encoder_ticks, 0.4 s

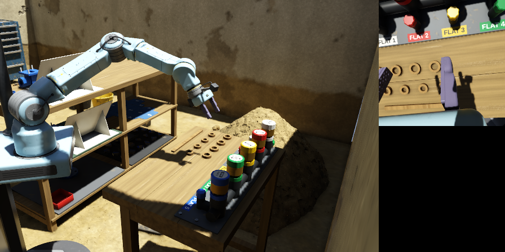R joints -29 61 -70 84 -108 -47 7, 719 -140 219, 43 -40 -81, -67 -74 1, 72. Torso joints 583. Base. Camera 341 -1201 674, 25 88 -41, 97 -26 3
1716,2737,1247,3008,821,1517,2130,72,583,0,0,2048

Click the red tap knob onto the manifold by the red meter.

1702,2723,1235,3026,814,1512,2129,72,583,0,0,2048
